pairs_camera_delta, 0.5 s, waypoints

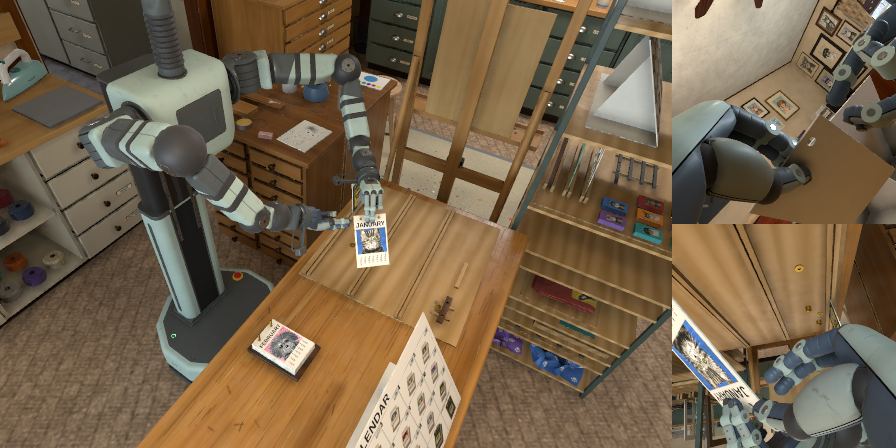R 25 -4 1106, 99 -4 12, -11 9 99, 14, tips 13 26 104, 19 53 105, 6 52 105, -8 33 55. L 89 -13 1121, 6 99 -8, -11 9 99, 0, tips 14 -34 104, 21 -45 105, 7 -42 105, -8 -36 47. Base. Camera 1048, 4 -71 -71

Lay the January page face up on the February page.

R: position x=+14 y=+2 z=-3 rotation rx=+4.8 ry=-10.2 rz=-1.2 grip=-1 thumb thumb_x=+0 thumb_y=+1 thumb_z=+0 index index_x=+0 index_y=+0 index_z=+1 middle middle_x=+0 middle_y=+0 middle_z=+0 ring ring_x=+0 ring_y=+0 ring_z=+0 | L: position x=+1 y=+0 z=+0 rotation rx=+0.0 ry=-0.1 rz=+0.0 thumb thumb_x=+0 thumb_y=-15 thumb_z=-6 index index_x=-2 index_y=+5 index_z=-2 middle middle_x=-3 middle_y=+9 middle_z=-5 ring ring_x=+0 ring_y=+0 ring_z=+0 | base forward=+0 left=+0 turn_left=+0.0
